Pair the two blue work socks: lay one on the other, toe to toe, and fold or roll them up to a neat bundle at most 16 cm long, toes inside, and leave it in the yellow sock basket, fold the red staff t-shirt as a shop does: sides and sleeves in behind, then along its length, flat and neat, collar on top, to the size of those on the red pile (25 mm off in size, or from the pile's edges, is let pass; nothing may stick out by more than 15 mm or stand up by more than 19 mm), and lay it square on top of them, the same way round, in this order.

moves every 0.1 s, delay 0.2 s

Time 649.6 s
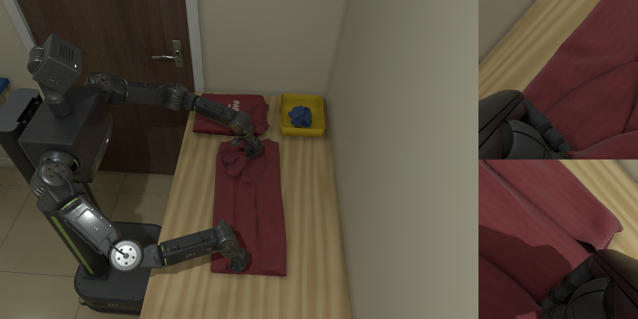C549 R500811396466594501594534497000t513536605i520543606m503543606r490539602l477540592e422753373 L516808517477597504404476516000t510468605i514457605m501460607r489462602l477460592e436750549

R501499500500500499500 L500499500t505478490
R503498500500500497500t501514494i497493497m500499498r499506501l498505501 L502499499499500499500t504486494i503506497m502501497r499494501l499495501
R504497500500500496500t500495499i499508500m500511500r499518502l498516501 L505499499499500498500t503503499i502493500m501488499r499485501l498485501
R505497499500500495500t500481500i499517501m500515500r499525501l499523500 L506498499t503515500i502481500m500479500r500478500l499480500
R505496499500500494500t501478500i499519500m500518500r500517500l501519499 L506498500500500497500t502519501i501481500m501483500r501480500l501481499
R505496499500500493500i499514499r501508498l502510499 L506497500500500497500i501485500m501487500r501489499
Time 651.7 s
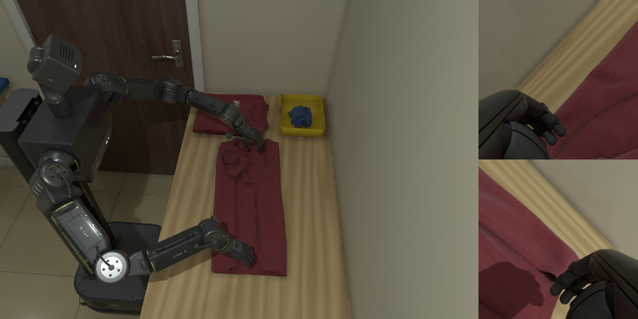C549 R505799395497600500600503497035t513516605i518563605m503564605r490563603l477565592e414752364 L518796518501600500401500516036t513485605i517436606m503437605r490437602l476435592e429750559

L478495502499502496500e485498519
L467492503499502494500e476498528
L461490503498503493500
L458491503498503492500
L458494503498503492500
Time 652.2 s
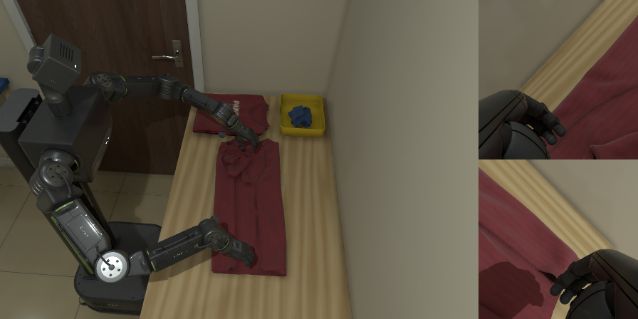C549 R505799395497600500600503497035t513516605i518563605m503564605r490563603l477565592e414752364 L508794519508600499402508518036t513485605i517436606m503437605r490437602l476435592e422749567

L459497502498503492500
L461500501498503491500
L461503500497503491500
L461505499497502491500
L463506499497502491500
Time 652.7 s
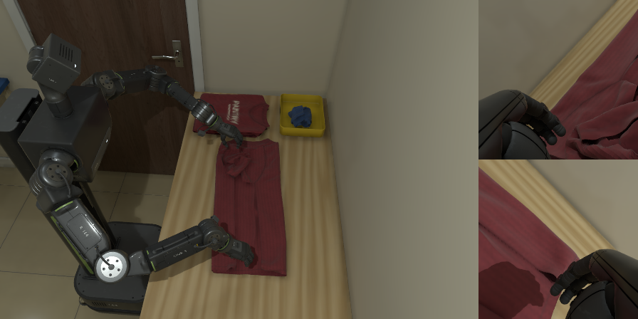C549 R505799395497600500600503497035t513516605i518563605m503564605r490563603l477565592e414752364 L493793520520598496404520522036t513485605i517436606m503437605r490437602l476435592e407748579

L465507498498502491500
L469507498498502492500
L473506498498501494500
L482503498498501496500
hold
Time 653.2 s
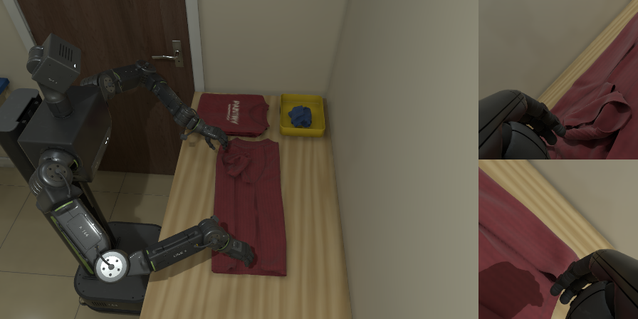C549 R505799395497600500600503497035t513516605i518563605m503564605r490563603l477565592e414752364 L480796519532594493408533523036t513485605i517436606m503437605r490437602l476435592e396747584

hold
hold
hold
L506500499501502501500
L514500498501504501500
L522501497501507502500
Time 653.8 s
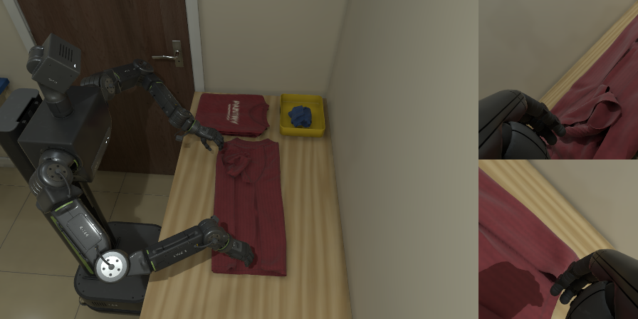C549 R505799395497600500600503497035t513516605i518563605m503564605r490563603l477565592e414752364 L478796519533594491409534523036t513485605i517436606m503437605r490437602l476435592e394747584

L527501495501509502500
L529500495501510502500
L529500494500510502500e526495491
L526500495500510501500
L522501495501508501500
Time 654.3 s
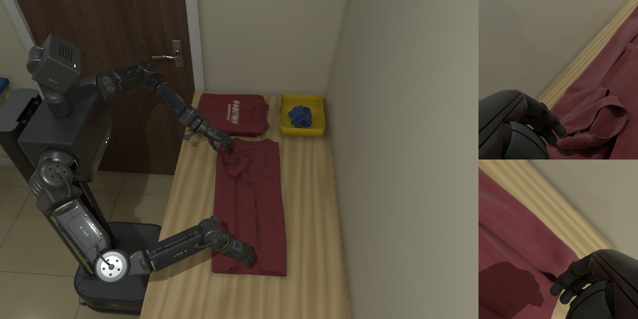C549 R505799395497600500600503497035t513516605i518563605m503564605r490563603l477565592e414752364 L488797517529595489411531534036t513485605i517436606m503437605r490437602l476435592e403747581

L516505495501506501500
L512510496501505501500
L509517496500504501500
L507521496500503501500
L506522496500503501500
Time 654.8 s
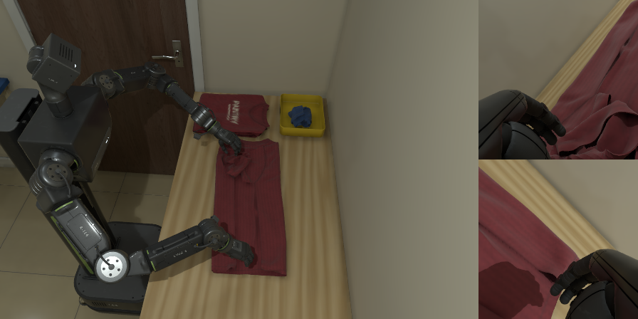C549 R505799395497600500600503497035t513516605i518563605m503564605r490563603l477565592e414752364 L496800515526596487415529544036t513485605i517436606m503437605r490437602l476435592e410747578

L504520496
L502513498
L500507499
hold
hold
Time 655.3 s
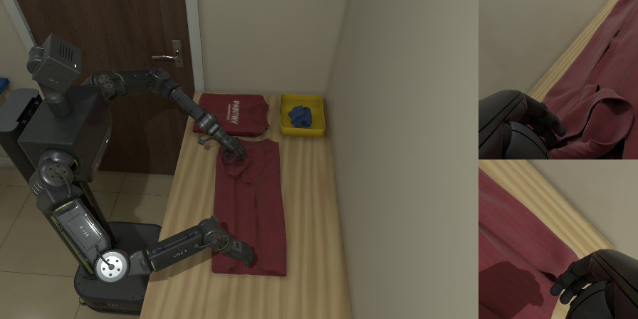C549 R505799395497600500600503497035t513516605i518563605m503564605r490563603l477565592e414752364 L499808514524596486416528546036t513485605i517436606m503437605r490437602l476435592e412750575

hold
Lt500496500i500503500m500503500r500502500l500503500
Lt500494500i500506500m500505500r500505500l500505500
Lt500494500m500505500l500505500
Lt500495500i500506500m500505500r500505500l501505500
Lt500495500i500506500m500505500r500505500l501505500
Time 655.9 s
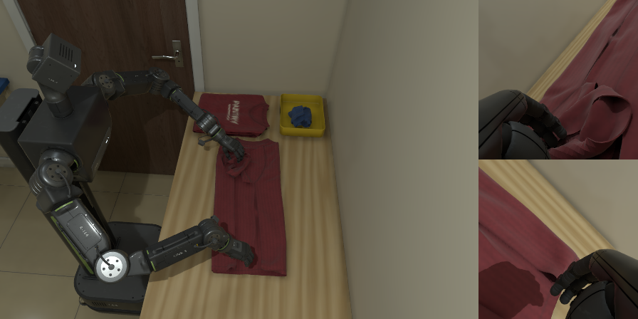C549 R505799395497600500600503497035t513516605i518563605m503564605r490563603l477565592e414752364 L499808514524596486416528546027t513480605i517441606m503441605r490441602l476439592e412750575

Lt499495500i500506500m500505500r500505500l500505500
Lt499495500i500506500m500505500r500505500l500505500
Lt500495500i500506500m500505500r500505500l500505500
Lt500495500i500506500m500505500r500505500l500505500
Lt500495500i500506500m500505500r500505500l500505500
